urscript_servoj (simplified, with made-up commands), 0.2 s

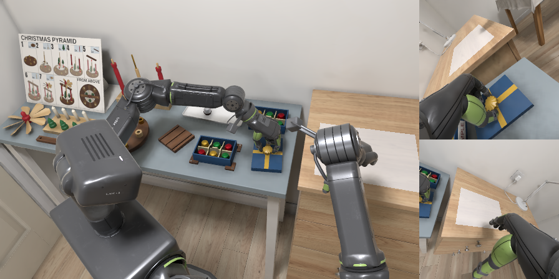R joints 115 58 -74 100 -95 97 -139, 475 -291 227, 0 0 -100, 100 0 0, 96, tips 15 -12 123, 21 106 124, 4 106 125, -13 107 122, -28 104 102. L joints 105 22 -104 78 113 -46 -11, 560 -15 33, 2 -3 -100, -46 89 -4, 15, tips 15 -25 124, 15 -67 126, 7 -43 73, -10 -40 65, -22 -39 59. Torso joints 232. Base. Camera -12 -449 848, 42 55 -72, 71 -69 -11
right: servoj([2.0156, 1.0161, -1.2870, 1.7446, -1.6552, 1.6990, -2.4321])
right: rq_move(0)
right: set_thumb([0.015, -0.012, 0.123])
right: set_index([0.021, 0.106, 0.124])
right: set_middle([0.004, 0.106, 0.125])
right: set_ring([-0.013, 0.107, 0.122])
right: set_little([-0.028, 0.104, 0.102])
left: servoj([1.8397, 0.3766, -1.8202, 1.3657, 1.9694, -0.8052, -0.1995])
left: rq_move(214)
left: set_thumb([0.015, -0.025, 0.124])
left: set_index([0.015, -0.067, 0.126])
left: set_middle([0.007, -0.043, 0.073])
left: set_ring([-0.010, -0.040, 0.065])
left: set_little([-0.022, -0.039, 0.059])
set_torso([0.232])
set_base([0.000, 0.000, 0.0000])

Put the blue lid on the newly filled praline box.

left: servoj([1.8465, 0.3768, -1.8135, 1.3632, 1.9734, -0.8162, -0.1995])
left: rq_move(254)
left: set_thumb([0.016, -0.041, 0.120])
left: set_index([0.018, -0.050, 0.121])
left: set_middle([0.007, -0.043, 0.070])
left: set_ring([-0.010, -0.040, 0.062])
left: set_little([-0.020, -0.040, 0.056])
